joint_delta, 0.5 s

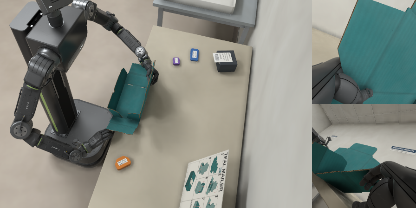R joints -18 47 -14 86 -16 57 49, 380 -247 837, 49 70 -52, 31 42 85, 31, tips 12 18 104, 18 61 105, 4 61 105, -11 62 102, -23 63 92. L joints 5 42 -29 99 101 -18 11, 493 125 883, 11 -93 -34, -99 -11 -2, 0, tips 15 -32 103, 18 -42 105, 4 -41 104, -9 -40 102, -23 -40 91. Torso joints 764. Base. Camera 795 -928 2373, -13 52 -84, 95 32 6

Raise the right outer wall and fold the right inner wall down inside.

R437594522679515353573513t500494500i500505500m500505500r500505500l500506500 L499497497495499498498501t499471483i498520489m500508495r501505497l500500500
